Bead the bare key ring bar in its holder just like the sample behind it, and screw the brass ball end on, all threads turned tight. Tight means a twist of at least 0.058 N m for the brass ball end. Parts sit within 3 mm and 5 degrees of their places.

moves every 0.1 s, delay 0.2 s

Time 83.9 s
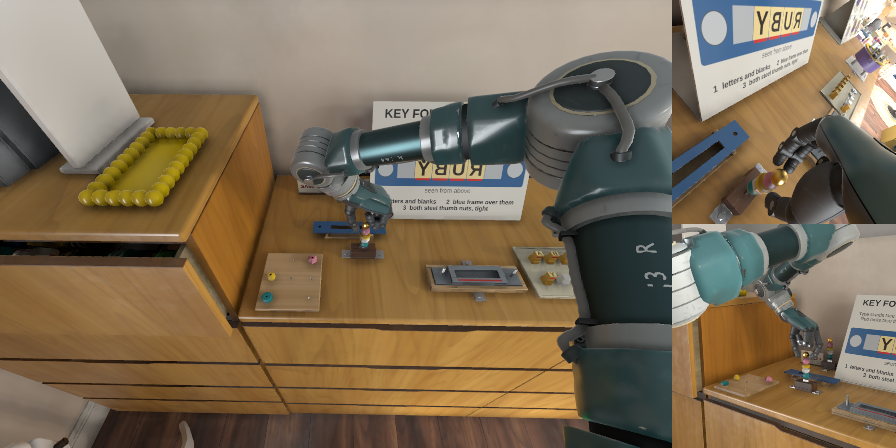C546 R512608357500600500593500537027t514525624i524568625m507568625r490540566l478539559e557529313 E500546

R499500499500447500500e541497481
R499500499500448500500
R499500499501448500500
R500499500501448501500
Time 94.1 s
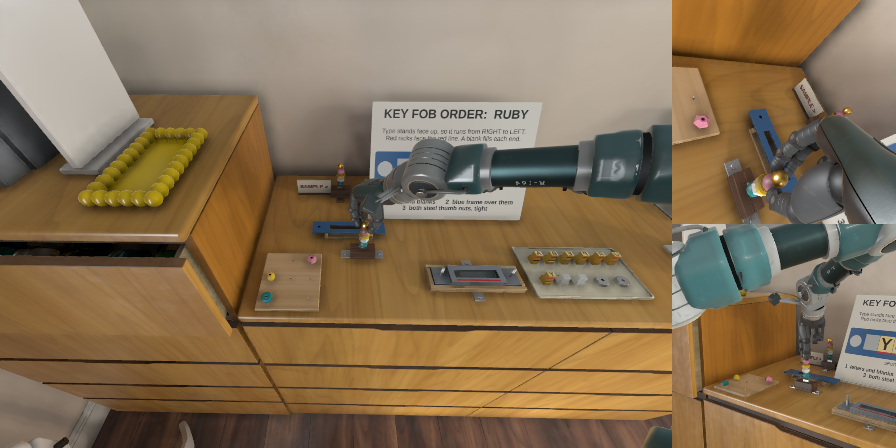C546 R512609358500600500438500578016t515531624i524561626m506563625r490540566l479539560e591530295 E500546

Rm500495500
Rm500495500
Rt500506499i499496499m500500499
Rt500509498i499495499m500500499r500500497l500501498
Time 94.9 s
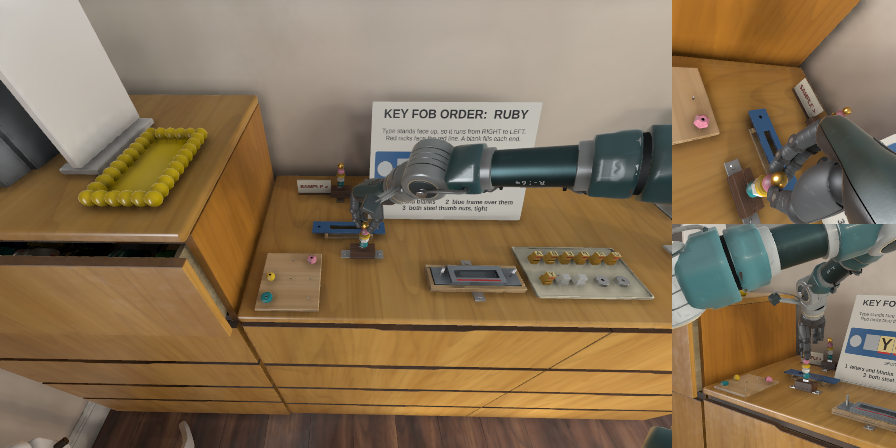C546 R512609358500600500438500579011t515532624i524558626m507558625r490540564l479539558e591530295 E500546

R499500499500546500500t502509497r499500497l500500498
R498500499500553500500t502510497i499494498r499500497l501501498
R497500499500558499500l501501498
R497500499500559499500r500501497l500501498
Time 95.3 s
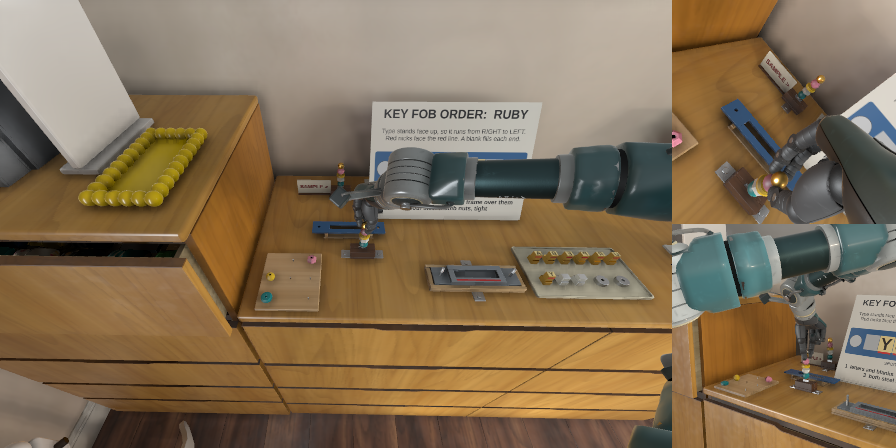C546 R512609358500600499480501598010t514533624i524558626m506557625r490540561l479539555e590538299 E500546

R498500499500559499500l500500498e452496525
R499500498500559499500
R499500498500559499500i498493498r500501498l500501499e453503519
R499500498499559499500e452494514
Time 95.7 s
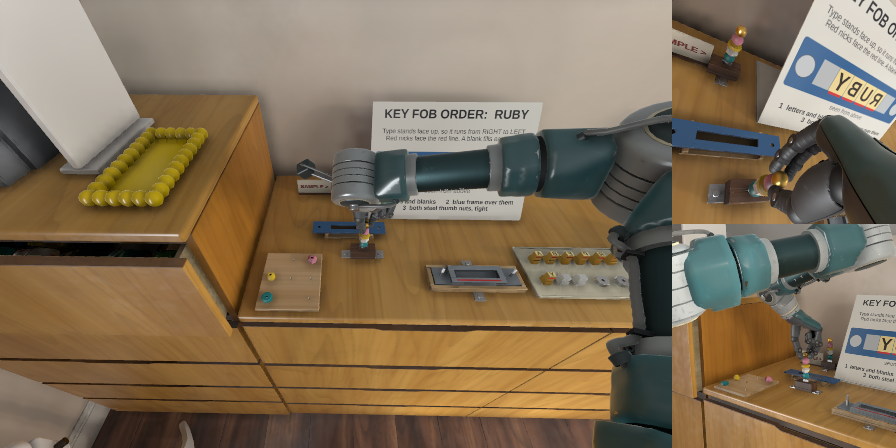C546 R512609358499600500556501583009t515533624i524557626m506557625r490541558l479540553e574537309 E500546

R499499499499559500500e454490510
R498499499500559500500r500502499l500501499
R498499499500558500500
R500500498499558500500e479518507
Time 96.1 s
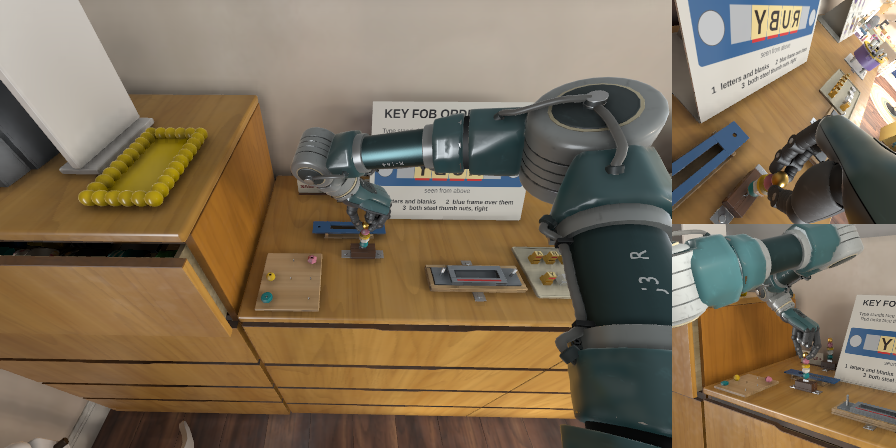C546 R512609358499600500599501516009t515533624i524557626m506557624r490542556l478541551e555535315 E500546

R500500499500558500500
R499500499500558500500
R499499498500558500500
R500500498500558501500e510513501
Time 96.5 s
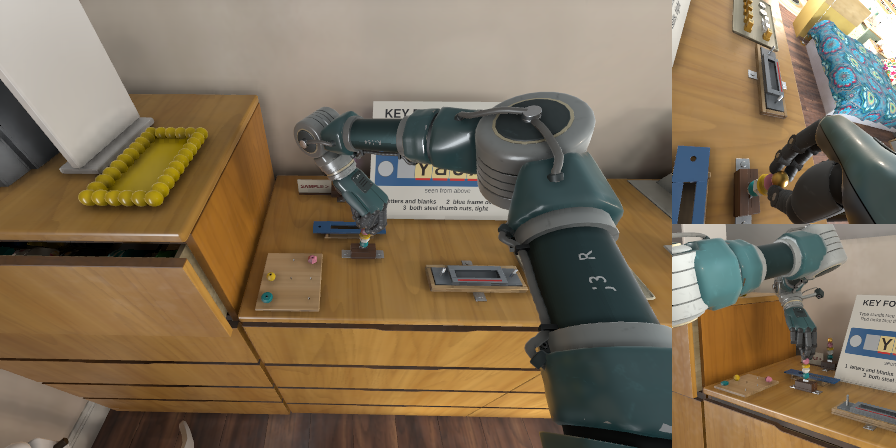C546 R512609358500600500580500440009t515533624i524557626m506557624r490543556l478542551e547540317 E500546

R500500499500558501500
R500500499501558500500
R500500499501558500500
R500500498501558500500
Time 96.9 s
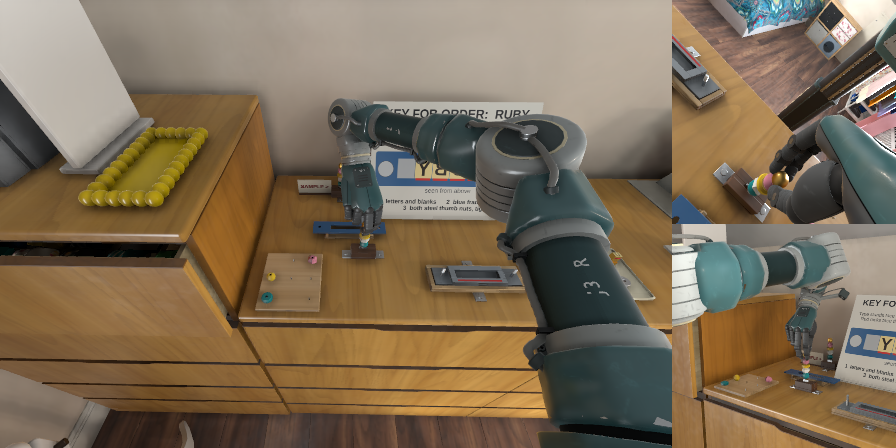C546 R512609358500600500512500401009t515533624i524557626m506557625r490543556l478542551e551546317 E500546

R499500499501559501500e550497483
R499500499501559501500
R500500499501558501500
R500499498501556501500
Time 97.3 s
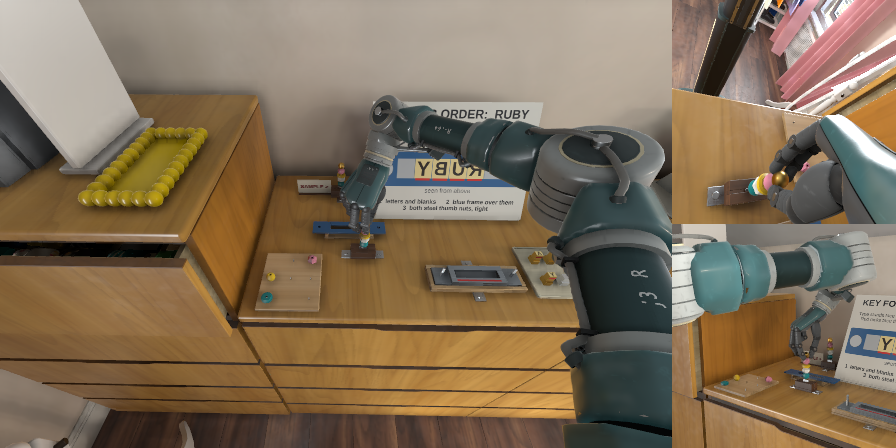C546 R512609358501600500429500429009t515533624i524557626m506557624r490543556l478542551e573545311 E500546

R499499498501545501500e532485477
R498499498501530501500
R498500499501515501500
Rt501506499i499494498m501499500
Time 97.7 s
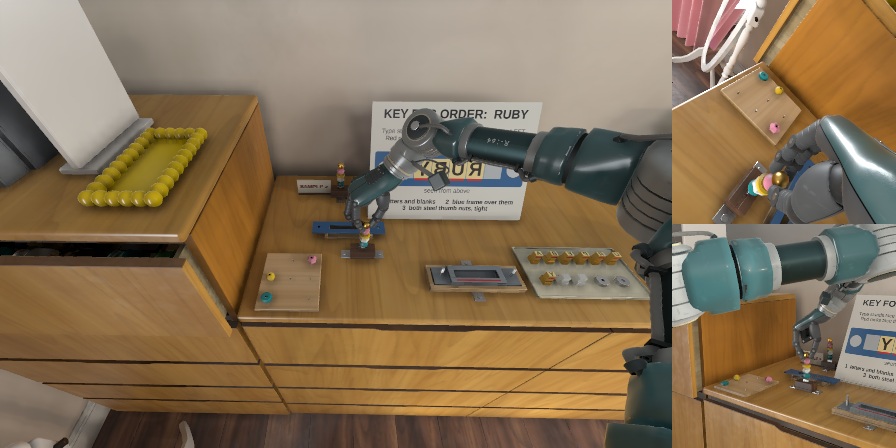C546 R512609358500600499401500486009t515533624i524557626m506557624r490543556l478542551e585541303 E500546

R499500499501501500500r500499501l501500501
Rl501499501
hold
Rt501504499i499497499
